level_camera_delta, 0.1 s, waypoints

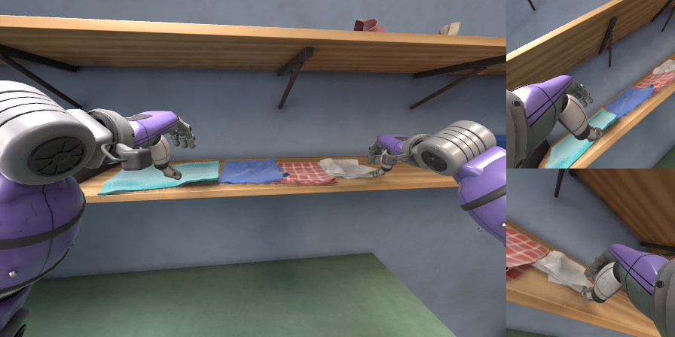R 330 145 526, 6 78 62, 9 -63 77, 26, tips 15 26 125, 21 68 125, 4 68 125, -13 68 122. L -137 88 382, 14 72 68, -16 69 -70, 56, tips 15 -11 124, 21 -82 125, 4 -82 125, -13 -83 121. Base. Head 0 16. Camera 681, 0 28 96, 100 0 0

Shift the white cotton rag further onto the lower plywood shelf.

R501505508500500500501t500500500i500500500m500500500r500500500 L500500501500500500499t500500500i500500500m500500500r500500500 B500500500 E500501
